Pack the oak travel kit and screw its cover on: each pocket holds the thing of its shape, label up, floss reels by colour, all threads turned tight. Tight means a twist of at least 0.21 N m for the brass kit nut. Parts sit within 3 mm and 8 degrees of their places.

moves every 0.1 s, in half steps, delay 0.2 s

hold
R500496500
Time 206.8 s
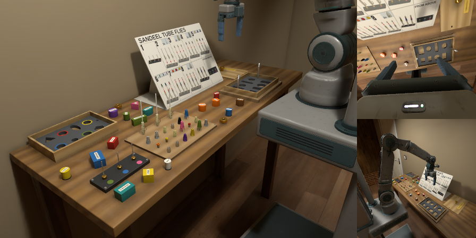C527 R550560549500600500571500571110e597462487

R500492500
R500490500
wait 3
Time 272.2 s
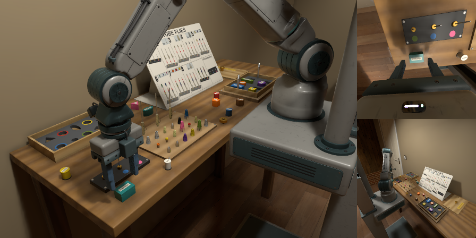C527 R463608384500600500564500577060e515492424

R501500502
hold
hold
R500508500500498500500
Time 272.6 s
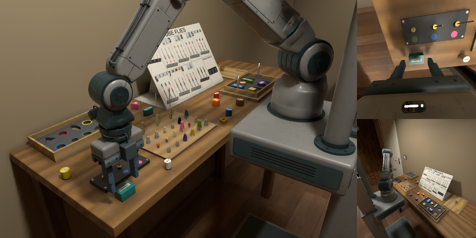C527 R463609384500600500564500577060e515492424

R500518500
R500526500
R500524500
R501518502
R501512502
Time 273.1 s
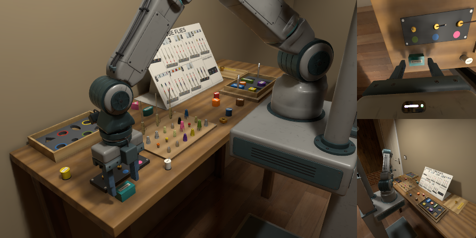C527 R463612384500600500564500577060e513494424

hold
R500502500
hold
R500500500500500500460
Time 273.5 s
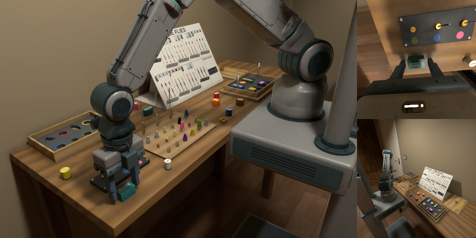C527 R463615384500600500564500577060e512496423

R500500500500500500460
R500498500500500500460
R500498500500500500490
R500500500500500500490
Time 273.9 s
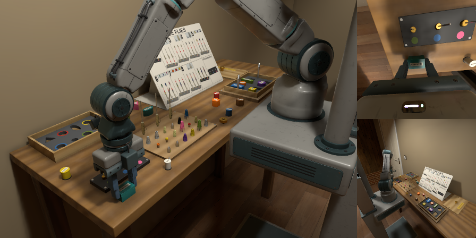C527 R462615384500600500564500577043e512496423

R500500500500500500490
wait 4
R501482502
R503462503
R508440514500502500500
R516428529500506500500
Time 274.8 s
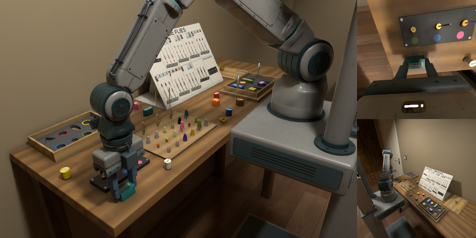C527 R462614384500600500564500577043e513495423

R529426554500512500500
R544434577500518500500
R554448593499520498500
R555458597499522498500
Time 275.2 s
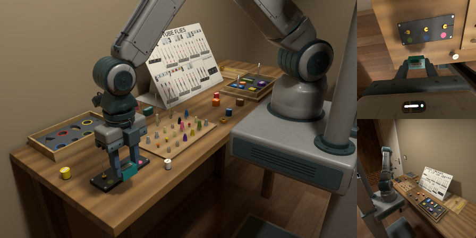C527 R465601390500600500567500575043e520485428

R558468598501524498500
R558472600502524499500
R561476602500522500500
R563480601500522500500
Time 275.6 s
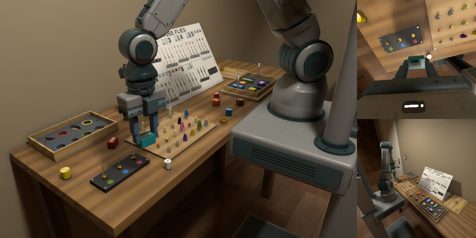C527 R476592409500600500577500563043e534473438

R563484601500524500500
R564484599501524498500
R564486599501524498500
R567488600502524499500
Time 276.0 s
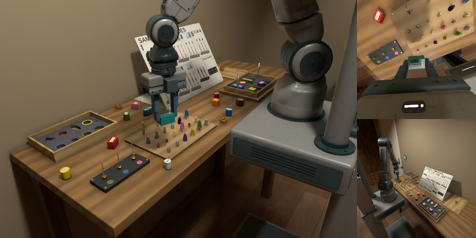C527 R489588430499600500587501550043e548466445

R567492600500524500500
R568492600500522500500
R568494598500522500500
R568494598502524499500
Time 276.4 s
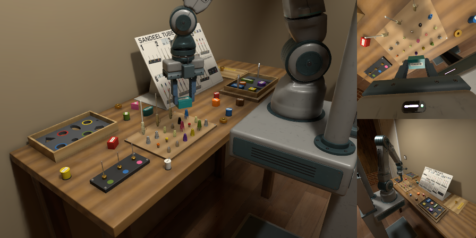C527 R503585452500600499594501533043e563461450

R570496597501524498500
R572498597501524498500
R572498597502524499500
R573500594502524499500
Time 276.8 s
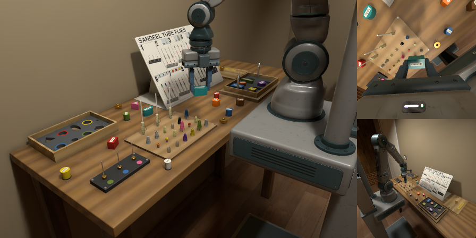C527 R517584472500600499599500517043e572459452

R573500594502522499500
R574502596501522498500
R576504596501524498500
R576504596501524498500
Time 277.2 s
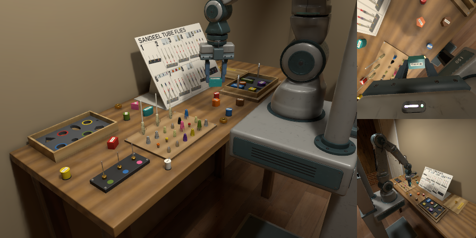C527 R530584489499600500600501503043e575459453

R575506594502524499500
R577506593500524500500
R579508593500524500500
R579510593501522498500
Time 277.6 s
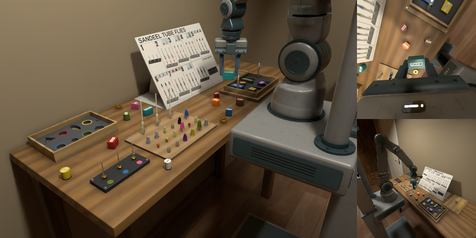C527 R547585510499600500599501484043e574460461

R578512591501522498500
R580514588501524498500
R582516588502524499500
R581518586502524499500
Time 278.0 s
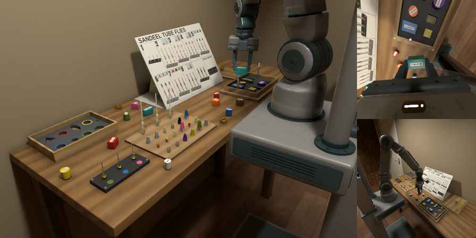C527 R560587526500600500595500470043e571462470

R581520586500522500500
R581524584500522500500
R580530582502522499500
R579536578502522499500
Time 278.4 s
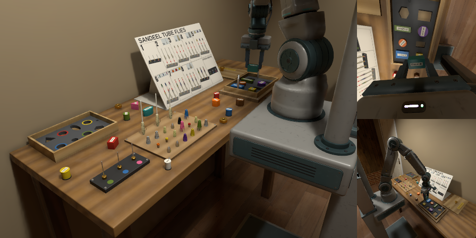C527 R577591544500600500589500454043e570468485

R568546567502518499500
R554556554500514500500
R532558533502510499500
R516552514
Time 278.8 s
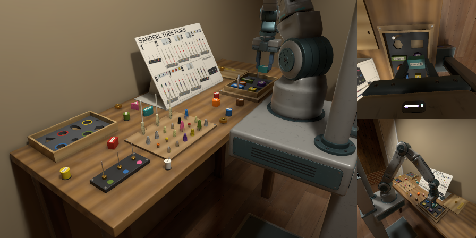C527 R592598560500600500581500442043e573477501

R505538503
R500524500500500500500
hold
hold
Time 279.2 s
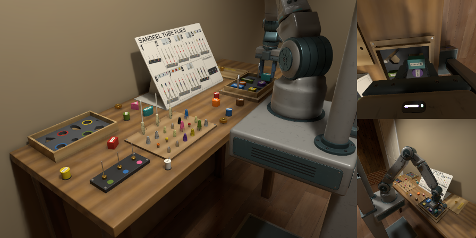C527 R597609564500600500579500438043e575484510

R499500498
hold
hold
R501502502
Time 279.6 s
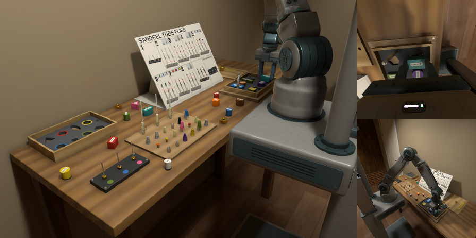C527 R597610564500600500579500438043e575485511

R501504502
R501508502
R500510500
R500514500
